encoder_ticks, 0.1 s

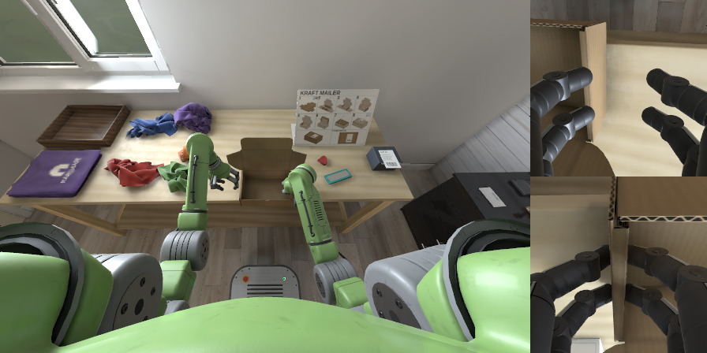R joints -12 -20 40 86 28 -103 -47, 494 -128 856, 34 0 -94, -2 100 0, 2, tips 19 -9 145, 18 10 146, -18 9 145, -18 -10 145. L joints 1 -18 68 58 64 -138 -35, 482 155 926, -1 -19 -98, 1 98 -19, 43, tips 19 30 146, 18 -29 147, -18 -29 146, -18 29 147. Torso joints 767. Base. Head 0 58. Camera 101 -1 1599, 53 0 -85, -1 -100 0
1912,1818,2499,3022,2371,872,1513,2,19,-9,145,18,10,146,-18,9,145,-18,-10,145,2059,1842,2826,2704,2780,474,1649,43,19,30,146,18,-29,147,-18,-29,146,-18,29,147,767,0,0,2048,2043,2708

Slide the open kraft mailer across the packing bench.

1920,1872,2488,2973,2368,882,1501,0,19,19,128,18,-33,114,-18,-32,114,-18,33,111,2168,1798,2895,2678,2919,416,1617,44,19,30,146,18,-30,147,-18,-30,146,-18,30,147,767,0,0,2048,2043,2708
